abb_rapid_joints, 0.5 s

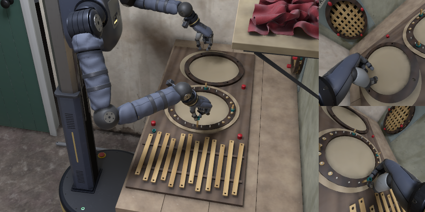R joints 16 31 -37 101 41 -58 -12, 482 -121 82, 1 0 -100, 68 73 1, 2, tips 15 34 124, 16 59 125, 6 44 64, -10 40 57, -21 40 52. L joints -6 49 -7 110 35 -57 19, 468 362 125, 0 0 -100, -100 6 0, 12, tips 15 -28 124, 15 -66 126, 6 -44 74, -10 -40 66, -21 -39 60. Torso joints 861. Base. Camera 541 -1525 1285, -12 76 -63, 99 15 -1
T_ROB_R: MoveAbsJ [16.1,31.2,-36.8,100.8,41.4,-57.6,-11.6], vmax, fine, tool0;
T_ROB_R: g_MoveTo 2.4;
T_ROB_R: Set_thumb [14.9,34.1,124.3];
T_ROB_R: Set_index [16.2,58.9,125.1];
T_ROB_R: Set_middle [6.4,44.0,64.2];
T_ROB_R: Set_ring [-9.7,40.4,57.2];
T_ROB_R: Set_little [-21.5,40.4,52.1];
T_ROB_L: MoveAbsJ [-6.0,49.0,-7.1,109.9,35.3,-56.8,19.5], vmax, fine, tool0;
T_ROB_L: g_MoveTo 11.7;
T_ROB_L: Set_thumb [15.2,-28.2,124.3];
T_ROB_L: Set_index [15.4,-66.0,125.9];
T_ROB_L: Set_middle [6.4,-43.9,73.9];
T_ROB_L: Set_ring [-9.9,-40.5,66.2];
T_ROB_L: Set_little [-21.4,-38.9,59.5];
Set_torso [861.0];
Set_base [0.0,0.0,0.0];

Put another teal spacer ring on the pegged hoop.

T_ROB_R: MoveAbsJ [15.9,31.3,-36.9,100.7,41.5,-57.4,-11.8], vmax, fine, tool0;
T_ROB_R: g_MoveTo 0.0;
T_ROB_R: Set_thumb [16.9,46.1,121.3];
T_ROB_R: Set_index [17.6,48.6,121.5];
T_ROB_R: Set_middle [6.4,45.0,63.1];
T_ROB_R: Set_ring [-10.2,42.3,56.0];
T_ROB_R: Set_little [-21.4,41.4,51.1];
T_ROB_L: g_MoveTo 11.9;
T_ROB_L: Set_thumb [15.0,-28.1,124.3];
T_ROB_L: Set_index [15.0,-66.2,125.9];
T_ROB_L: Set_middle [6.3,-44.1,73.6];
T_ROB_L: Set_ring [-9.9,-40.5,65.6];
T_ROB_L: Set_little [-20.6,-39.0,59.0];
Set_base [-0.1,0.0,0.0];
